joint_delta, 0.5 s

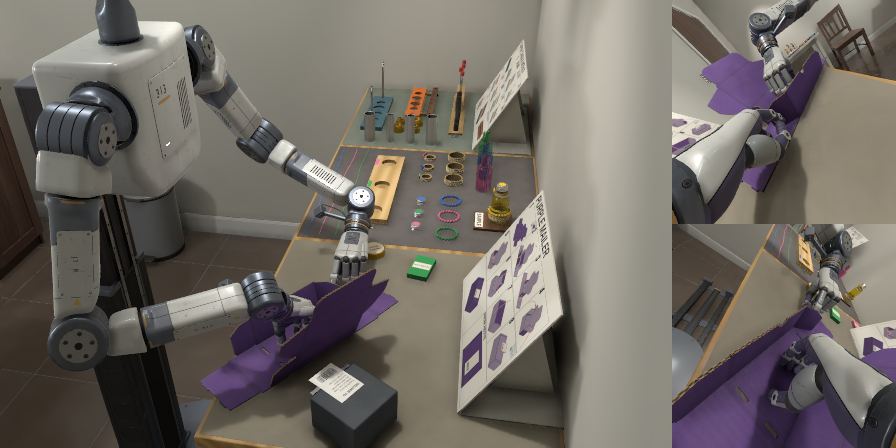R joints -5 23 -29 108 43 -64 -46, 346 -74 838, 1 0 -100, 29 96 0, 40, tips 15 19 125, 21 73 125, 4 74 125, -12 75 122, -27 77 109. L joints 13 32 -35 76 102 -64 -97, 418 127 827, 0 -41 -91, 1 91 -41, 0, tips 33 -78 95, 27 -109 122, 5 -40 64, -10 -38 59, -22 -37 54. Torso joints 860. Base. Camera 675 -1060 1765, -19 83 -53, 98 20 -3

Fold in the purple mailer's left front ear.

R499499499482507514486501t499503500i501507501m500500500r500500500l500499500 L527495474507466495533500t500500500i501497499r500501499l500500500 B500500500
